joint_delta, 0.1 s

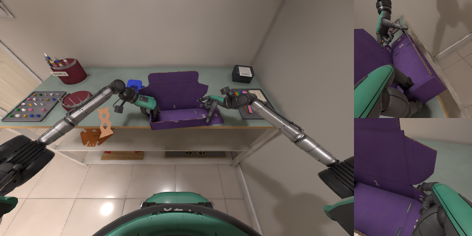R joints 37 45 -42 91 75 -46 25, 542 -135 826, -15 59 -79, 99 15 -7, 93, tips 14 -29 115, 21 115 120, 6 43 75, -10 40 66, -22 40 58. L joints 49 39 -49 81 90 -69 -62, 512 128 813, 1 -6 -100, -8 99 -6, 5, tips 16 -32 125, 24 -52 126, 6 -52 124, -10 -43 54, -22 -42 51. Torso joints 257. Base. Head 0 46. Camera 124 -1 1303, 61 0 -79, 0 -100 0

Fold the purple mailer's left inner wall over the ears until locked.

R504495498492501498497497t499502501i500498501m500500501r500500499l500500501 L491484494462500506475495t501488497i498506498m500502499r500501501l501500500 T499 B500500500 E500500
